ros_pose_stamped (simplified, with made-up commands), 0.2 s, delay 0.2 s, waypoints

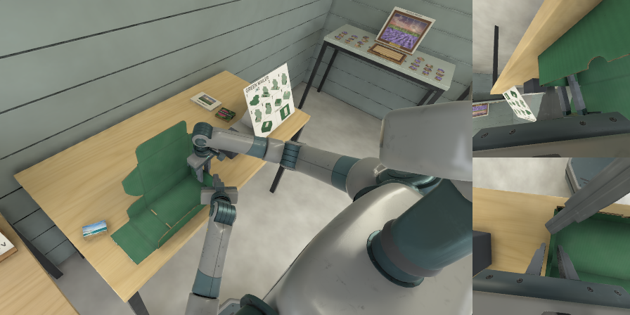R 644 -165 43, 2 -9 -100, -20 98 -9, 30. L 577 -176 96, 75 -50 -44, 55 83 0, 0. Base. Camera 109 257 910, 45 -52 -73, -63 -76 14
right_pose: {position: {x: 0.6439, y: -0.1652, z: 0.0429}, orientation: {x: -0.099, y: 0.994, z: -0.045, w: 0.004}}
right_gripper: {position: 0.0296}
left_pose: {position: {x: 0.5773, y: -0.1761, z: 0.0957}, orientation: {x: 0.244, y: 0.812, z: -0.153, w: 0.507}}
left_gripper: {position: 0.0000}
base: {forward: 0.0000, left: 0.0000, turn_left: 0.000}

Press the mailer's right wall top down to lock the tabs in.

right_pose: {position: {x: 0.6457, y: -0.1659, z: 0.0417}, orientation: {x: -0.098, y: 0.994, z: -0.045, w: 0.006}}
left_pose: {position: {x: 0.5782, y: -0.1726, z: 0.1198}, orientation: {x: 0.246, y: 0.827, z: -0.143, w: 0.484}}
base: {forward: 0.0001, left: -0.0001, turn_left: -0.001}
